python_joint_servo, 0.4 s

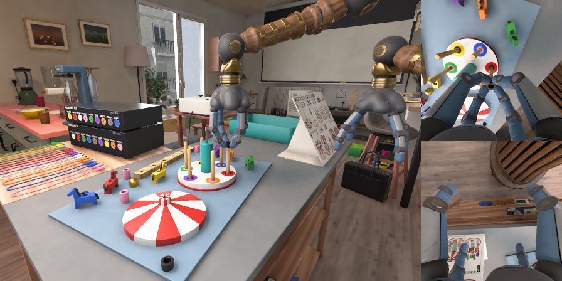R joints 51 -19 -74 118 -20 -111 -75, 407 11 130, 0 0 -100, 0 100 0, 195, tips 0 -110 179, 109 0 179, 0 109 179, -109 0 179. L joints -27 73 123 119 -58 -72 16, 429 468 141, 0 0 -100, 48 -88 0, 17, tips 0 15 178, 16 0 178, 0 -22 179, -20 -1 179. Torso joints 548. Base. Camera -259 548 346, 96 -3 -28, -3 -100 0
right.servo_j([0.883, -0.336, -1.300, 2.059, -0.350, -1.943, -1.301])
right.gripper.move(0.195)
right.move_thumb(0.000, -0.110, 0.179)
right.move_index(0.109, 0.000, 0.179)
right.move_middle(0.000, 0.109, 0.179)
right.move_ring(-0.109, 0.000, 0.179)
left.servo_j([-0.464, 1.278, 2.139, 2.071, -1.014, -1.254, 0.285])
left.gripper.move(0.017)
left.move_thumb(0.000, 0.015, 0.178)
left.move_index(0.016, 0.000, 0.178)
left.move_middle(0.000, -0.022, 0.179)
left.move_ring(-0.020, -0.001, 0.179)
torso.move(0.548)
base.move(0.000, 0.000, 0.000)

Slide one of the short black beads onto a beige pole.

left.servo_j([-0.457, 1.241, 2.168, 2.019, -0.980, -1.227, 0.300])
left.gripper.move(0.002)
left.move_thumb(0.000, 0.010, 0.175)
left.move_index(0.003, -0.005, 0.171)
left.move_middle(-0.001, -0.002, 0.168)
left.move_ring(-0.005, -0.005, 0.171)
